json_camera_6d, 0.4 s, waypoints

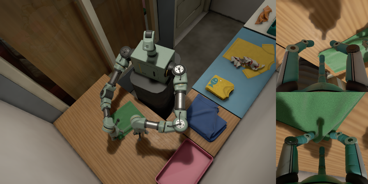R -172 352 1408, 16 45 88, 61 65 -45, 49, tips 0 -32 147, 28 17 147, -28 16 146. L 29 304 1323, 16 45 88, -84 54 -12, 50, tips 0 33 147, 29 -17 147, -29 -17 146. Base. Camera 2204, -16 -45 -88
{"right": {"position": [-0.172, 0.352, 1.408], "rotation": [0.777, -0.607, 0.167, 0.608, 0.655, -0.449], "gripper": 0.049, "thumb": [0.000, -0.032, 0.147], "index": [0.028, 0.017, 0.147], "middle": [-0.028, 0.016, 0.146]}, "left": {"position": [0.029, 0.304, 1.323], "rotation": [0.525, 0.715, -0.462, -0.835, 0.537, -0.119], "gripper": 0.050, "thumb": [0.000, 0.033, 0.147], "index": [0.029, -0.017, 0.147], "middle": [-0.029, -0.017, 0.146]}, "base": [0.000, 0.000, 0.000]}

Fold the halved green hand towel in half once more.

{"right": {"position": [-0.201, 0.276, 1.402], "rotation": [0.777, -0.607, 0.167, 0.608, 0.655, -0.449], "gripper": 0.049, "thumb": [0.000, -0.032, 0.147], "index": [0.028, 0.016, 0.147], "middle": [-0.028, 0.016, 0.146]}, "left": {"position": [0.029, 0.304, 1.323], "rotation": [0.525, 0.715, -0.462, -0.835, 0.537, -0.119], "gripper": 0.050, "thumb": [0.000, 0.033, 0.146], "index": [0.029, -0.017, 0.146], "middle": [-0.029, -0.017, 0.146]}, "base": [0.000, 0.000, 0.000]}
